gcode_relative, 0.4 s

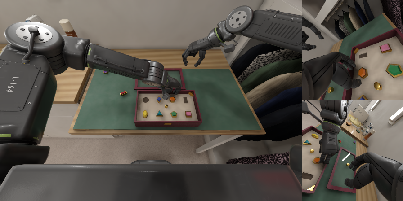R 537 -181 202, 0 0 -100, 34 94 0, 29, tips 13 18 104, 20 60 105, 5 61 105, -9 34 56, -18 33 50. L 447 -101 90, 1 -2 -100, -51 86 -2, 35, tips 13 -15 104, 20 -63 105, 5 -63 106, -9 -35 50, -18 -34 46. Base. Head 0 57. Camera 124 -2 541, 54 0 -84, 0 -100 0

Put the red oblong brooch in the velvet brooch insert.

T1 G91 G1 X-0.1 Y0.4 Z0.1 A0.0 B0.0 C0.0 S29.3
T2 G91 G1 X54.4 Y92.6 Z13.2 A-0.2 B0.0 C19.2 S42.5
T2 M100 (index) 0.0 0.2 1.0
T2 M100 (ring) 0.1 -0.1 1.0
T2 M100 (little) -0.7 -0.2 0.0
